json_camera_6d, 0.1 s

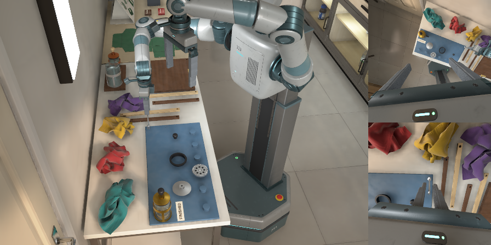R -191 -63 1934, 1 75 67, 2 -67 75, 23. L -12 -170 1282, 1 74 67, -56 -55 62, 128. Base. Camera 1377, -1 -74 -67
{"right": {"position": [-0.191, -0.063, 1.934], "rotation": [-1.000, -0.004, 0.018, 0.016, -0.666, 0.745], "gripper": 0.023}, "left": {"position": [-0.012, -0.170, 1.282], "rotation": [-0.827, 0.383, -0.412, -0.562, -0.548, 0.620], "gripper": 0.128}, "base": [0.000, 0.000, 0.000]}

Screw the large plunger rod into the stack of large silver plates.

{"right": {"position": [-0.192, -0.062, 1.933], "rotation": [-1.000, -0.003, 0.019, 0.016, -0.666, 0.746], "gripper": 0.000}, "left": {"position": [-0.012, -0.170, 1.282], "rotation": [-0.827, 0.383, -0.412, -0.562, -0.548, 0.620], "gripper": 0.128}, "base": [0.000, 0.000, 0.000]}
